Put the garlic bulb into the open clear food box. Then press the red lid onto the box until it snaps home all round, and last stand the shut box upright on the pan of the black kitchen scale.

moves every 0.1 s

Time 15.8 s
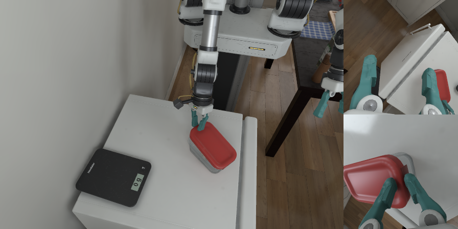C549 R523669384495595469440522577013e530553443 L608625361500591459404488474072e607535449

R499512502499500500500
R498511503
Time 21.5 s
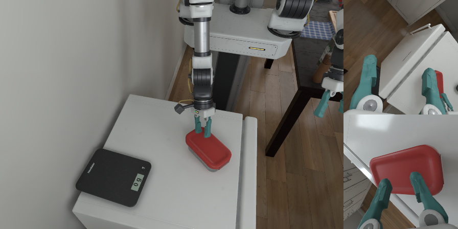C549 R526671380506587451445544571030e516556441 L609624362499591459404488474072e607535449

R478504528497500497500
R489502514
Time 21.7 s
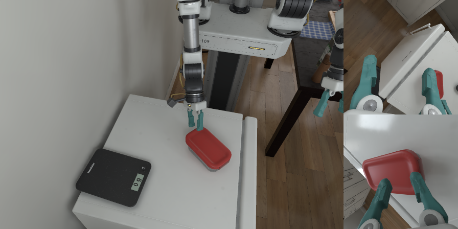C549 R521672387508586449446546570030e510555443 L608624361500591459404488474072e607535449

hold
hold
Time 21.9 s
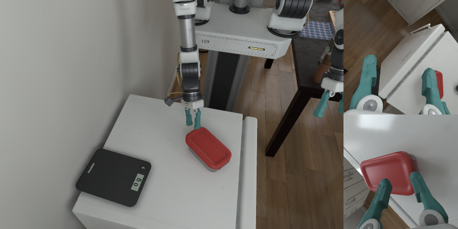C549 R520672388508586449446547570030e508555443 L608624361500591459404488474072e607535449

hold
hold
